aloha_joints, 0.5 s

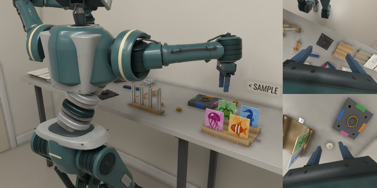R joints 101 64 -107 82 -84 84 -106, 491 -432 134, 0 0 -100, 83 55 0, 56. L joints -24 130 38 118 126 -80 46, 367 255 285, 0 0 -100, 0 100 0, 110. Torso joints 374. Base. Camera -747 -707 562, 81 47 -35, 50 -87 -1
[-0.412, 2.275, 0.658, 2.058, 2.196, -1.389, 0.803, 1.00, 1.770, 1.121, -1.874, 1.439, -1.470, 1.461, -1.856, 0.51, 0.374, 0.000, 0.000, 0.000]

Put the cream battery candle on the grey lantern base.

[-0.411, 2.275, 0.658, 2.058, 2.196, -1.390, 0.803, 1.00, 1.615, 1.080, -1.888, 1.201, -1.456, 1.320, -1.934, 0.50, 0.374, 0.000, 0.000, 0.000]
